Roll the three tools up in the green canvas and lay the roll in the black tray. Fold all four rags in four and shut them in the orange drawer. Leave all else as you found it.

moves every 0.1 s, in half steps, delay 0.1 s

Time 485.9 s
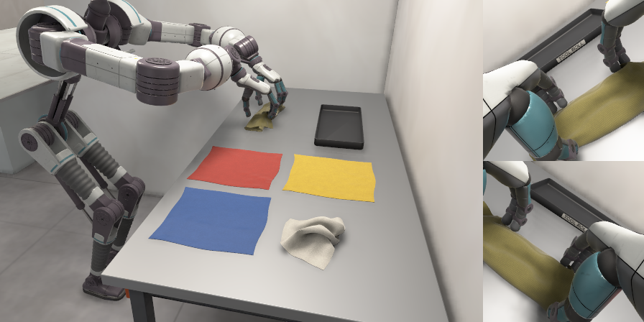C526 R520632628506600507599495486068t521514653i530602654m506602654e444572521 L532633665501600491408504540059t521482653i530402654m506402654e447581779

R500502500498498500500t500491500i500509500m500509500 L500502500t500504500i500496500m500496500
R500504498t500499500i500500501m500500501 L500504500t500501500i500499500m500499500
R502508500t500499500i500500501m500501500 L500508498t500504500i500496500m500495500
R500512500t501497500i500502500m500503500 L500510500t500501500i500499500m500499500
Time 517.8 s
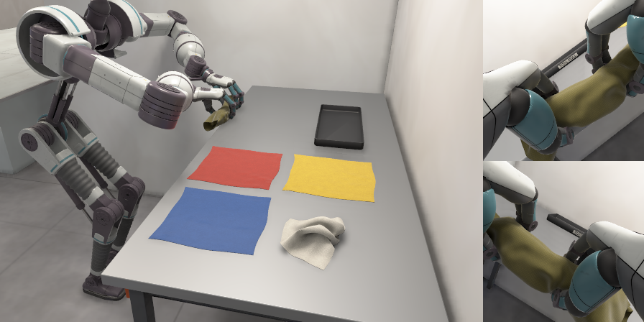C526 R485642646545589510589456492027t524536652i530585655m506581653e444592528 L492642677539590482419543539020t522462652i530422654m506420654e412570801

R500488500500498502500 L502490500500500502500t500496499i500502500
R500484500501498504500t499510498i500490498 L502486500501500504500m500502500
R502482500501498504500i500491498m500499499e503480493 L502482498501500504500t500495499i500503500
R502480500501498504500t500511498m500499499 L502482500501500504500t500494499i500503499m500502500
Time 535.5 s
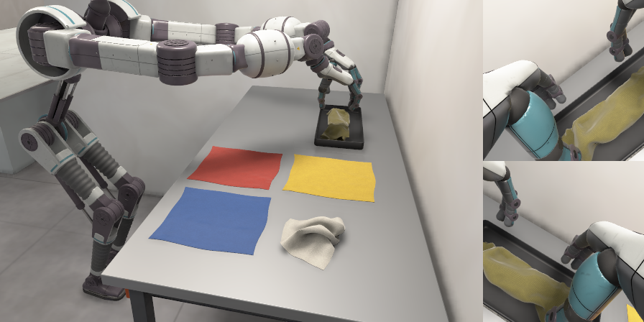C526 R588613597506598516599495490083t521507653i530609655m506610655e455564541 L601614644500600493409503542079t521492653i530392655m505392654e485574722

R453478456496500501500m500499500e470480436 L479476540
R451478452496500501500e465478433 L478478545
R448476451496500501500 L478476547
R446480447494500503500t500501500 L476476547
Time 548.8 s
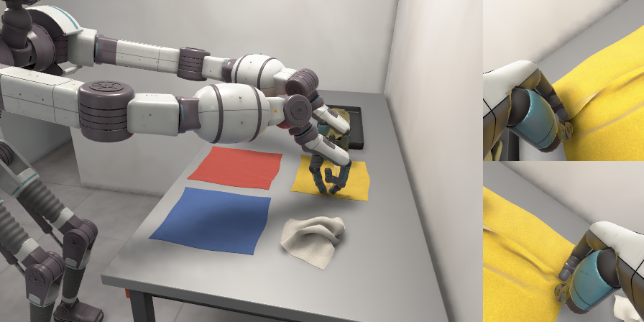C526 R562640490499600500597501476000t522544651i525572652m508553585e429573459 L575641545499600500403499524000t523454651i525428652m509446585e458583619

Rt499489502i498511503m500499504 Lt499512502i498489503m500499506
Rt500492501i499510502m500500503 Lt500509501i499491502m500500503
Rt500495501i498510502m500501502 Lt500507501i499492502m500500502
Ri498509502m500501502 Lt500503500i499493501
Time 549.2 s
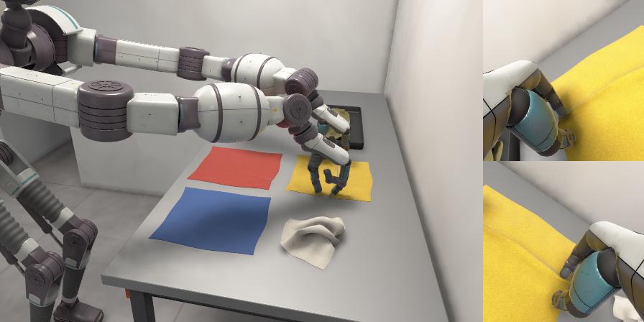C526 R562639490499600500597501476013t521532653i523579654m509552590e428572459 L575640545499600500403499524015t521467653i523419654m509446592e458582619

Rt500501500i499505501m500502502 Lt500497500i499495501
Rt500503500i499503501
Rt500504500m500501501 Lt500495499i500502499
Ri500501500 Lt500492498i501508498m500500497
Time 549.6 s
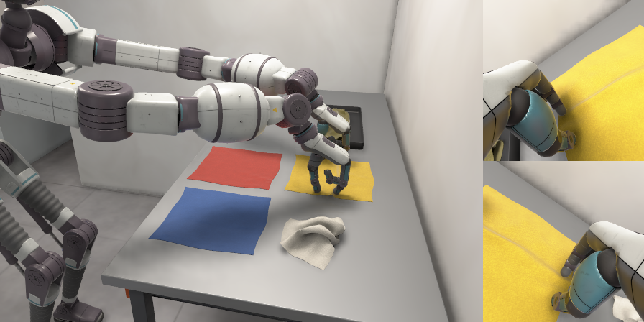C526 R562639490500600500597500476017t521531654i523582655m509554593e428572459 L575640545499600500403499524016t522468653i523416655m509446593e458583619

Rt501506499i501496499m500500499 Lt501490498i502511498m500501496
Rt501506499i501494499m500499496 Lt501489498i502512498m500501496
R500516500t501506498i501494499 Lt501489497i502511497m500500496
Rt500509498i501491498m500500496 L500508500t500490497i501509497m500500496
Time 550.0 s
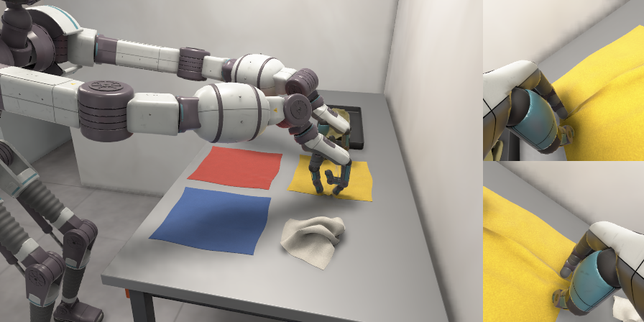C526 R562639490500600500597500476009t522537653i524579654m509554591e428572459 L575641545499600500403499524000t522458651i524427653m509447589e458583619

Rt501513497i502488497m500500496 Lt500494499i500505499m500500496
Rt501516495i502485495m500500496 Li500502500m500500496
Rm500500496 Lt500498500m500500496
Rt500506499i501495499m500500496 Lt500500501i500500501m500500496
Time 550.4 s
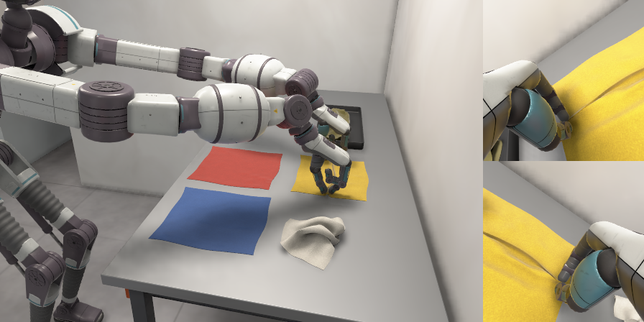C526 R562640490499600500597501476000t523547650i525568651m509554586e429573459 L575641545499600500403499524000t522452650i525432652m509447584e458583619

Rt500505499m500500496 Lt500501501i500498502m500499497
Rm500500496 Lt500502501
Rt500507498i501494498m500501497 Lt499501501m500498499
Li499498501m500499501
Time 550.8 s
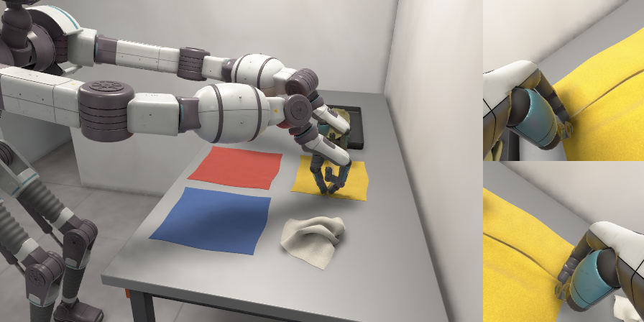C526 R562640490499600500597501476000t523548651i525568652m509554581e429573459 L575641545499600500403499524000t522453652i525432653m509446580e458583619

Rt500509497i501492497m500501499 Lt500499500i500499501m500500503
Rt501514495i502487495 Lt501492497i501507498
Rt501515495i502486495 Lt502483494i503515494
Lt502482493i503517493m500500499
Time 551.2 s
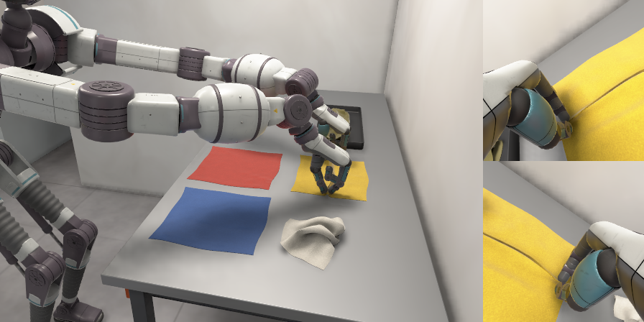C526 R562640490499600500597501476000t522548651i525568652m509555579e429573459 L575641545499600500403499524000t522452652i525433653m509445582e458583619

Ri502485495 Lm500499497
Rt501516494
Ri503485494
Rt502518494i503484494 Lt501482493m500500499
hold
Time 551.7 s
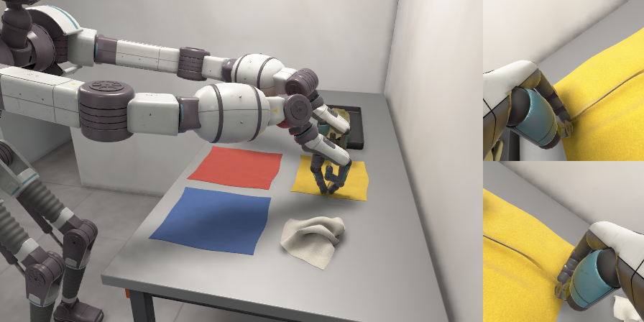C526 R562640490499600500597501476000t523547651i525567653m509555579e429573459 L575641545499600500403499524000t523452652i526433653m509444579e458583619

hold
Rt501519493i502483493 Li502517493
hold
Ri503483493
R500512500 L502506502
R500502500 L502496502t502481493
R502490500 L502484500
R502478500 L502474500
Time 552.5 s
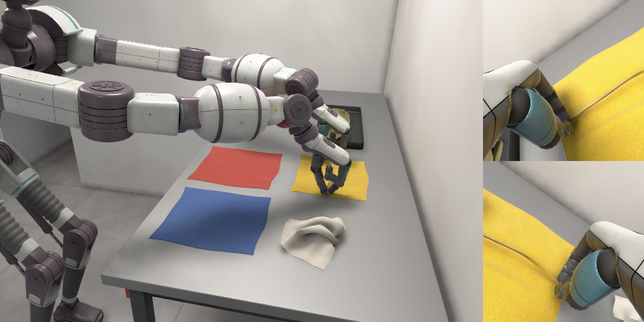C526 R562639490499600500597501476000t522547652i525567653m509555579e429572459 L575640545499600500403499524000t522452652i526433653m509444579e458582619

R500468500 L502470500
R500468500 L500468500
R502470500 L500470498
R502472500 L502472500
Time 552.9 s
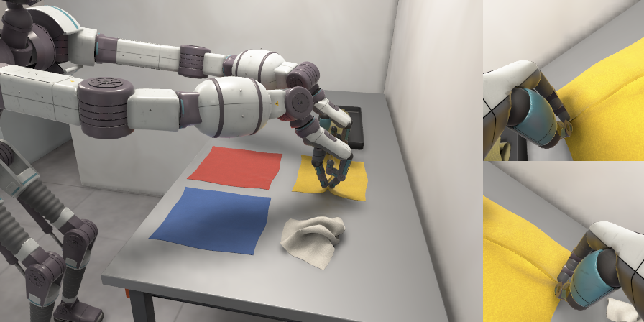C526 R562634490499600500597501476000t522547652i525567653m509555579e429570458 L576635545499600500403499524000t522452652i526433653m509444579e458580619

R502472502 L502474500
R502472500 L502472500
R500470500e500478498 L500470500
R500470500 L500470500
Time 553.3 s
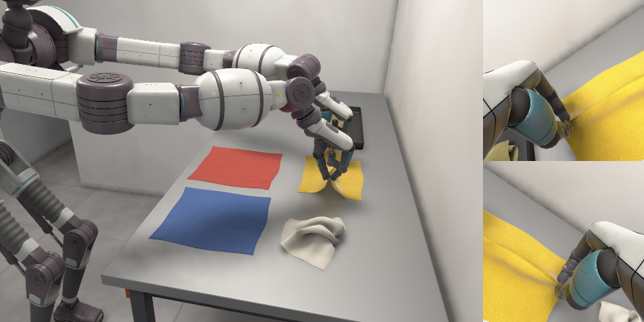C526 R563628490499600500597502476000t522547652i525567653m509555579e429567458 L576629545499600500403499524000t522452652i526433653m509444579e459578619

R502470500 L500470498
R502472500500500500500 L502470498
R502472500 L502472498
R502470500 L502472500500500498500
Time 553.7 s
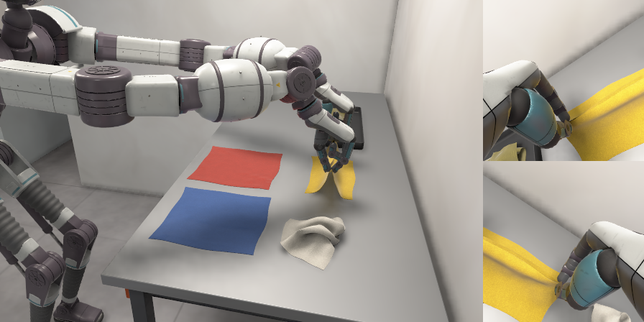C526 R563622490499600500597501476000t522547652i525567653m509555579e429563458 L576622545499600500403499524000t522452652i526433653m509444579e459575619

R502470500 L500472500
R502470500 L500470500e502480502
R500472502500500498500 L500470500
R502470500 L502470500
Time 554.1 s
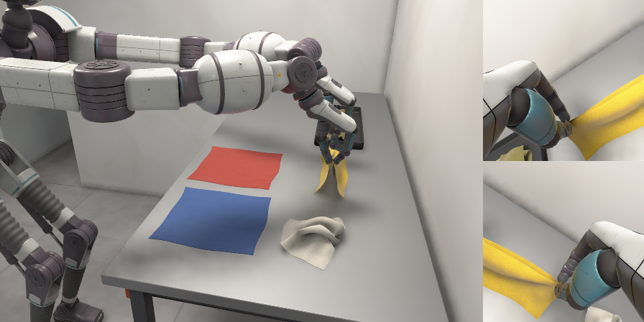C526 R563616490499600500597501476000t522547652i525567653m509555579e429561458 L576616545500600500403500524000t522452652i526433653m509444579e459572620

R502472500 L502474500
R502470500 L502470500
R502472502 L502470500
R502470500 L500470500
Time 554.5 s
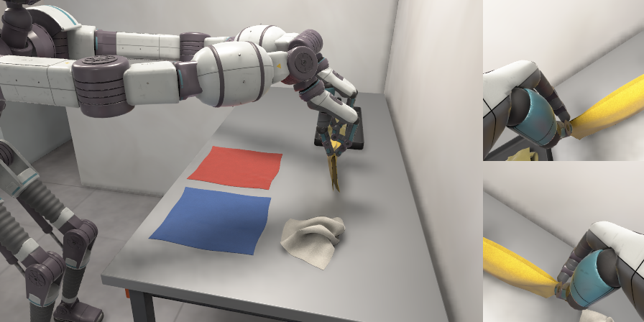C526 R564610490500600500597500476000t522547652i525567653m509555579e429558458 L577610545499600500403500524000t522452652i526433653m509444579e460569619

R500472500 L500474498
R500482500 L500484500
hold
hold
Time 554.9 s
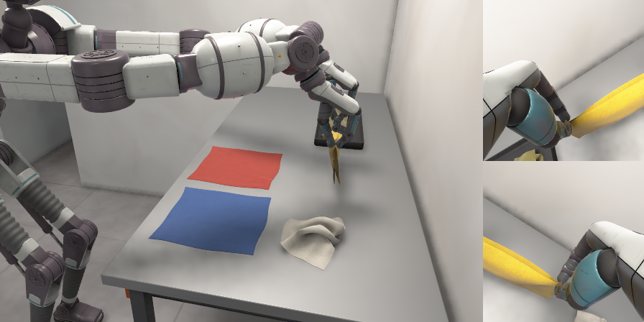C526 R564604490500600500597500476000t522547652i525567653m509555579e429555459 L577605545500600500403500524000t522452652i526433653m509444579e460567618

hold
hold
hold
R500500500 L500500500
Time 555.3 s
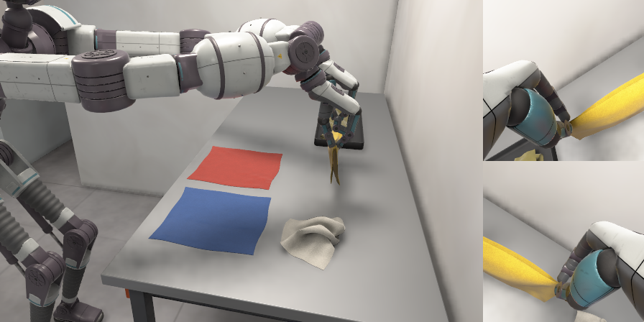C526 R564604490500600500597500476000t522547652i525567653m509555579e429555459 L577605545499600500403500524000t522452652i526433653m509444579e460567618

L502502500
hold
R500502500 L500502500
hold
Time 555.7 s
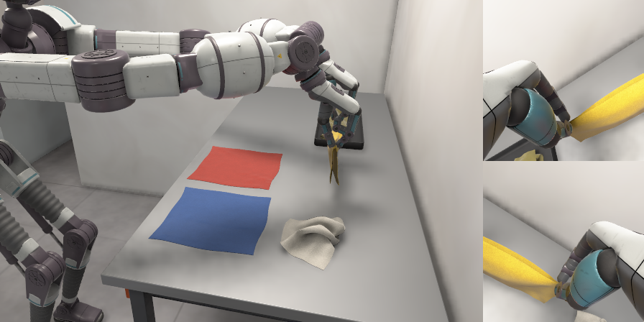C526 R564604490500600500597500476000t522547652i525567653m509555579e429556459 L577605545500600500403500524000t522452652i526433653m509444579e460567618

hold
hold
hold
hold
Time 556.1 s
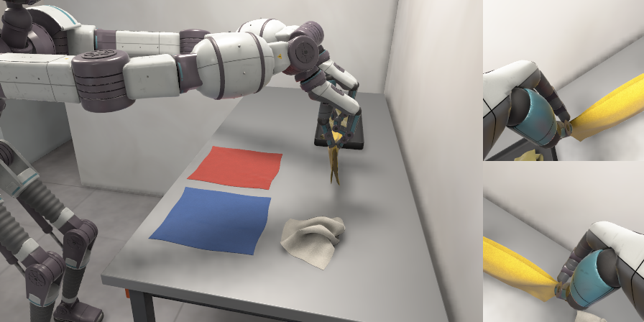C526 R564604490500600500597500476000t522547652i525567653m509555579e429556459 L577605545500600500403500524000t522452652i526433653m509444579e460567618

hold
hold
hold
hold
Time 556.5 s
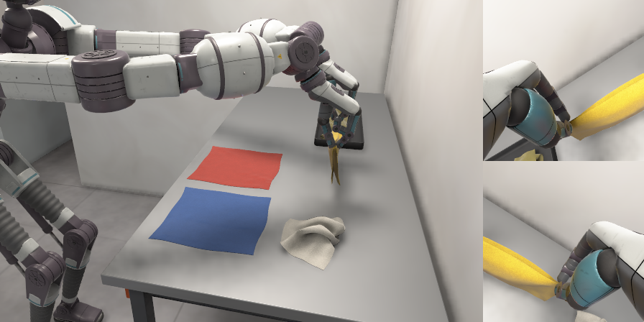C526 R564605490500600500597500476000t522547652i525567653m509555579e429556459 L577605545500600500403500524000t522452652i526433653m509444579e460567618

hold
hold
hold
hold
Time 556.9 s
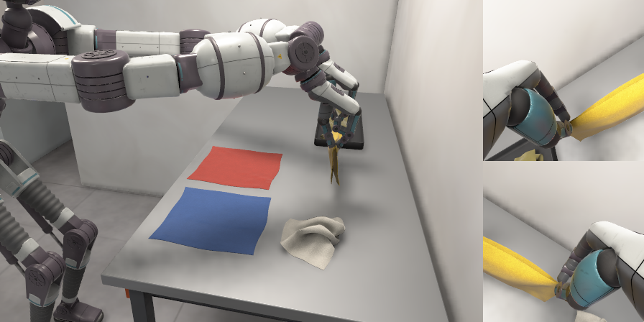C526 R564604490500600500597500476000t522547652i525567653m509555579e429556459 L577605545500600500403500524000t522452652i526433653m509444579e460567618

R498508500500500498500e499496492 L498508502500500498500
R496516501499500496500 L496516503499500496500
R492520501499500494500 L492522503499500494500
R492520499 L492520501499500494500e494510525
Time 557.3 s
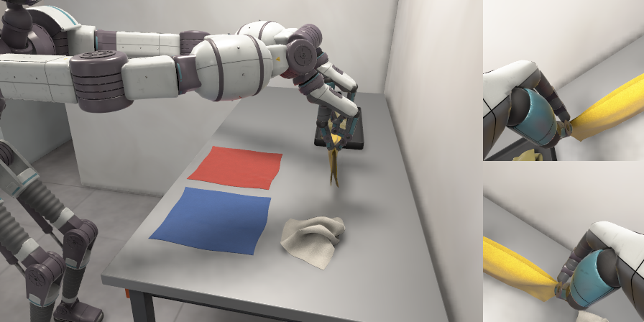C526 R564607490502600500597498476000t522547652i525567653m509555579e429556458 L576607545501600500403501524000t522452652i526433653m509444579e460568620

R490522500499500496500 L491522504499500496500
R488522502499500496500 L489520504499500496500
R486522503499500496500 L489522504497500496500i503518493
R486524501499500494500 L487522506497500494500
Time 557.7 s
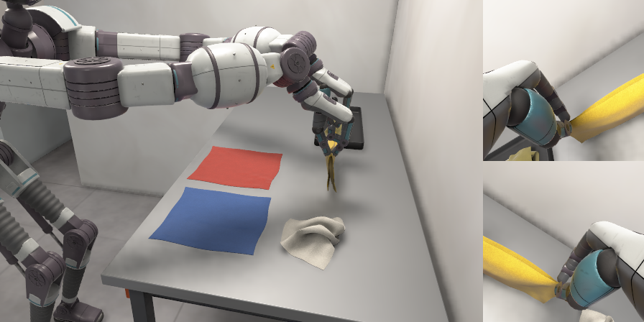C526 R562611490505600499597495476000t522547652i525567653m509555579e427558453 L574612546505600499403505524000t522451652i526433653m509444579e458571625

R485524505499500492500 L485524505497500492500i502518492
R481524506498500490500 L481526506498500490500t502482493i501519492
R477524508498500488500 L477526506496500489500
R473528507496500487500e481508463 L473528507496500487500
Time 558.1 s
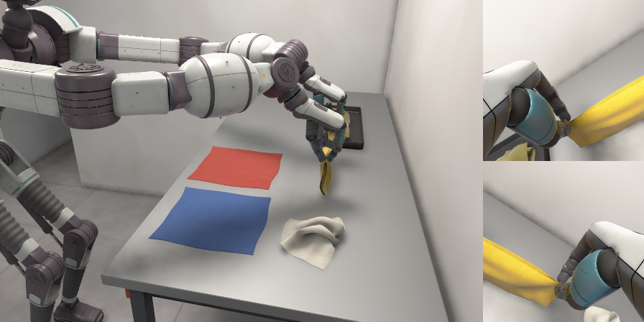C526 R558616491511599498596488476000t522547652i525567653m509555579e424560447 L571617547511599498404512524000t522450651i527434654m509444579e456575632

R471528507496500487500 L473526509496500487500t502481493
R471526507498500488500 L471528509496500489500
R469530508498500488500 L469528508496500489500
R471528507498500488500 L469528508498500488500e479520542
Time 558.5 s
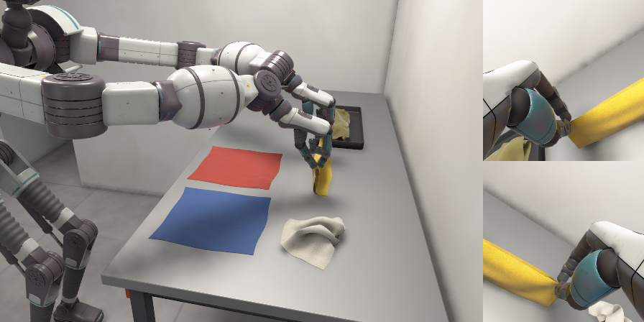C526 R553621493521598495595479476000t522548652i525567653m509555579e420563439 L566622548521598495405521523000t522450652i528434654m509444579e452580641

R471524509498498488500 L471524507497502486500e479518540
R471524507496498489500 L471524509496502487500e479522538
R473524507496500487500 L473524509496500487500e478526535
R473524507497500484500 L475526507496500487500e479528530
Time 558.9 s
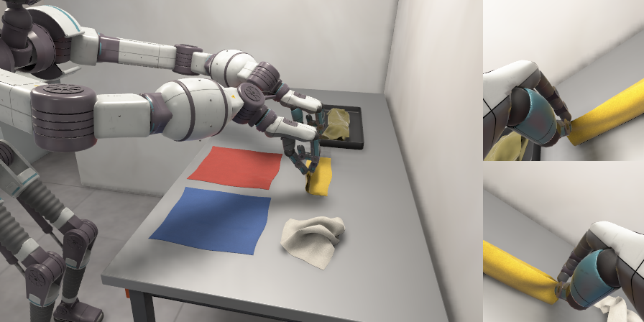C526 R547626494530595492592469477000t522548652i525567653m509555579e417567433 L560627550530595492408531523000t522450652i528434654m509444579e448585650

R475522507497500484500 L477522506495500485500e479528528
R475524507496500487500 L475522507495500485500
R477522506495500485500e490522490 L475522509497500484500
R477520508497500484500t502519493e488520488 L477522506497500484500
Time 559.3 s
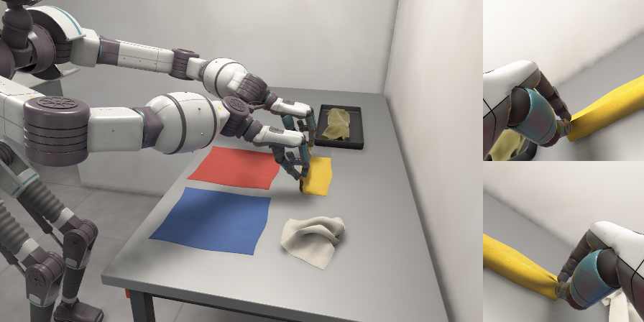C526 R543630495540591490588459478000t522548652i525567653m509555579e413572429 L555631551541591490412542522000t522449652i528434654m509444579e443591656

R477522506497500484500 L477522506495500485500
R476522504495500485500 L477522508495500485500
R476522504495500485500 L477522508495500485500
R477520506495500485500i503482493 L477520506497500484500
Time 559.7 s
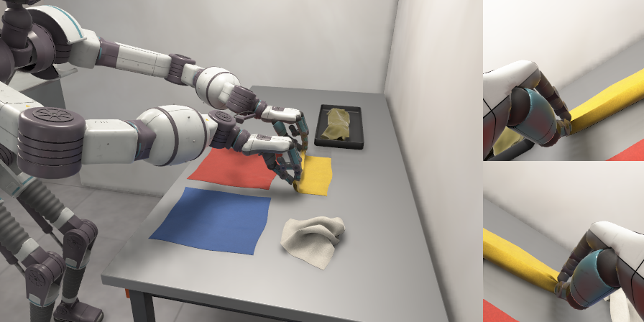C526 R538634497550585488583448480000t522548652i525567653m509555579e411577426 L551635553551585487417552520000t522449652i528434654m509444579e438597661

R479518506497502484500 L479518506497500484500
R479516508497500486500e493522497 L481518506497500486500
R489510504498500490500t502520493e498510498 L487512504496500491500e487514508
R496504501
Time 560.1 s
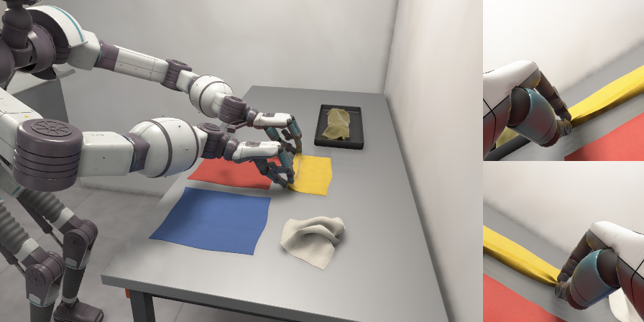C526 R534637498559579486577439481000t522548652i525567653m509555579e408583425 L547639554559580485423561519000t522449651i528434654m509444579e433604664

Ri503482492
Ri503481492
Rt502520492
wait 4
R504500499 L506498497
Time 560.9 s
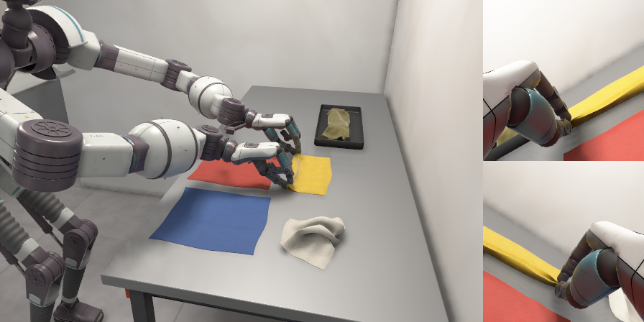C526 R534638498560579486576439481000t522548652i525567654m509555579e408583425 L547639554560579485423562519000t522449651i528434654m509444579e432604665

R508498499t501513495i502488495m500500502 L509498496t502489496i500513495m500501503
R510496498t500501499i500500499m500499509 L510496498t501501500i498500499m500502509
R508496499t499496501i499505501m500500509 L508498501t500506502i497495501m500501508
R506496499t500491501i499510501m500500506 L504496499t501511502i497490501m500500508
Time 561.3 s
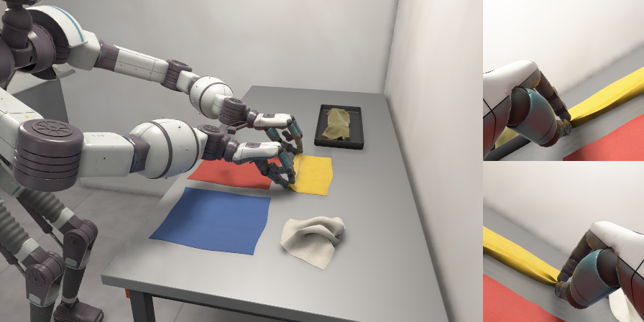C526 R535637498560579486577439481000t522548652i525568654m509555582e408583425 L548638553560579485423562519000t521450652i526433654m509446583e433604664

R502496500t500492502i499508502m500500503 L502496500t500507501i498493501m499499507
R502496500t500493501i499506501m500500503 L500494500t500506500i499495500
R500496498t500498500i500501500 L500496500t500501500i500499500m500500502
R494496501t500496500i500503500m500500503 L494496501t500504500i500497500
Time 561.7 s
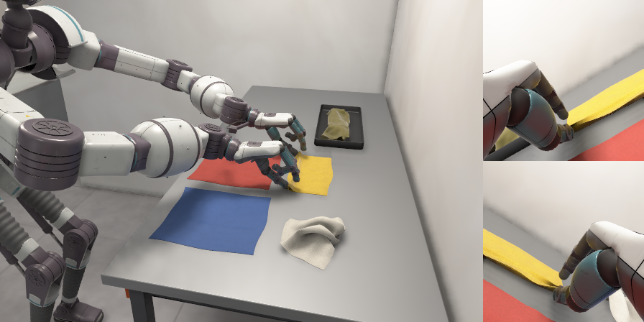C526 R536636497560579486577439481006t521540654i524577655m509555589e409583426 L549637553560579485424562519003t522459653i524425655m508446593e433604663

R486494503t500500499i500499500 L488494502t500502500i500498500
R479494506t500497500i499503500 L479494506t500505500i499495500
R471492507t500499500i500501500e494492491 L471494507t500501500i500498500
R467494508t500496500i499505500 L467494510t500504500i499496500
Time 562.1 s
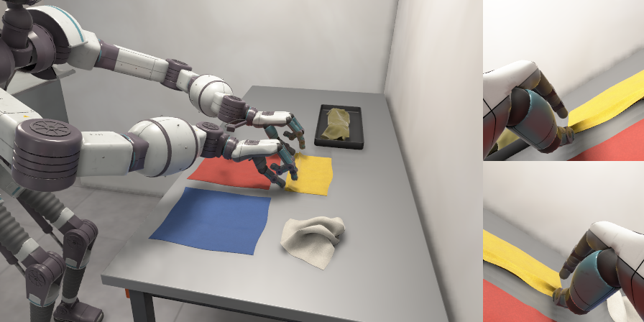C526 R534635498560579486577439481008t521538653i523578655m509555592e408583424 L546636554560579485424562519008t521462653i524422655m509446593e432603665

R465492508498500502500t500499500i500501500 L467492510502500502500t500501500i500499500
R467494508502500510500t500497500i499504500 L467492508503500508500t500504500i499496500
R471490507503500516500t500499500i500501500 L469492506505500515500t500501500i500499500
R473490507504500520500t500497500i500503500e501472492 L471490507506500521500t500504500i499497500e508462513
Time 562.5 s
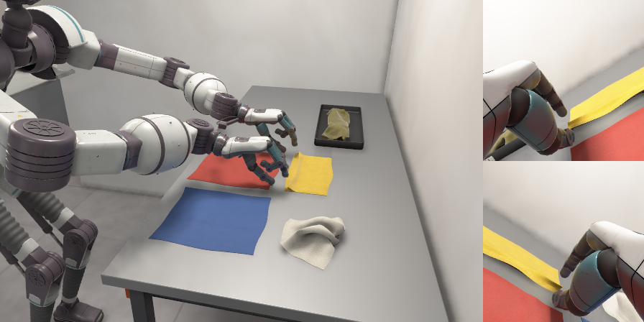C526 R526634500558580486578440480013t521535653i523581655m509555592e406581422 L539635556558580486422560519012t521465653i523419655m509446593e430602669

R471488507506500521500t500499500i500500499e501470492 L473490507506500521500t500501500i500499500e510460510
R469488508506500521500t500497500i499502500e499472492 L470490505506500521500t500503500i499497500
R469488508504500522500t500499500e499474494 L469490508506500521500t500501500i500499500
R467490510504500522500t500497500i499503500e499476494 L467488508506500521500t500503500i499497500
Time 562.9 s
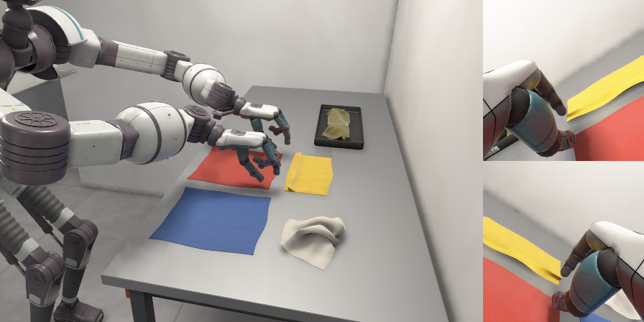C526 R520632501546588489585452479016t521533653i523583655m509555592e405576420 L533633557546588489415548521016t521468653i523416655m509446593e431595671

R467492510506500521500t500499500i500501500e499478494 L467490508504500522500t500501500i500499500
R467490508506500521500t501498500i500502500 L467490506504500522500t501502500i500498500
R467490508504500522500 L467490506506500521500
R465490508504500522500t500498500i499502500 L467490508506500521500t500502500i499498500
